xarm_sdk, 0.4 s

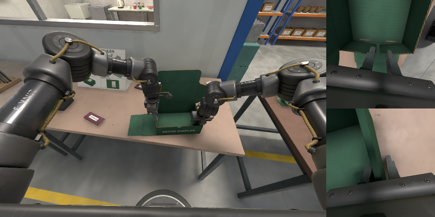R 547 -199 21, 29 -1 -96, 6 -100 3, 26. L 538 52 85, -4 -7 -100, -100 8 4, 27. Base. Head 1 48. Camera 122 2 607, 67 1 -74, 2 -100 0
right.set_servo_cartesian([547.3, -198.8, 20.5, 178.3, -17.0, 3.7])
right.set_gripper_position(203)
left.set_servo_cartesian([537.8, 51.7, 84.5, 177.8, -4.1, -94.7])
left.set_gripper_position(207)
base.move(0.0, 0.0, 0.0)
head.move(0.9, 48.1)

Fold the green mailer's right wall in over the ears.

right.set_servo_cartesian([554.7, -199.8, 9.1, 178.2, -20.0, 3.7])
left.set_servo_cartesian([539.6, 60.0, 95.6, 184.0, -5.2, -87.2])
left.set_gripper_position(231)
